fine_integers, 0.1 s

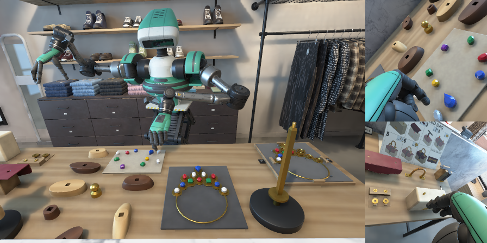R 449 -391 312, 0 0 -100, 94 -34 0, 96, tips 15 -12 123, 21 106 124, 4 106 125, -13 107 122, -28 104 102. L 472 139 45, 0 0 -100, -100 4 0, 17, tips 15 -25 125, 16 -69 126, 6 -44 74, -10 -40 66, -22 -39 59. Base. Camera 1066 451 421, -88 -29 -38, -31 95 -3
44861,-39078,31176,-25729,-18015,42,9600,1493,-1202,12307,2112,10564,12424,394,10632,12533,-1255,10667,12163,-2815,10435,10223,47242,13938,4483,21709,-22645,-3,1678,1476,-2461,12455,1551,-6875,12562,618,-4402,7389,-990,-4049,6600,-2170,-3907,5939,0,0,0

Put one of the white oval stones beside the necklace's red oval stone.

44847,-39071,31164,-25729,-18016,45,9600,1492,-1200,12307,2112,10562,12425,393,10631,12533,-1256,10666,12164,-2815,10434,10224,47333,14053,3250,21108,-23205,-8,1660,1498,-2501,12434,1510,-6792,12542,636,-4414,7367,-996,-4025,6526,-2151,-3904,5943,-1,-5,-2
